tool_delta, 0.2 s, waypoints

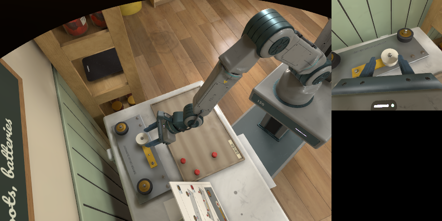R -138 851 371, -81 58 -10, -12 0 99, 57. Base. Camera 919, -7 86 50, 100 8 0

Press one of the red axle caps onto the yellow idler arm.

R484476462506500496480 B500500500
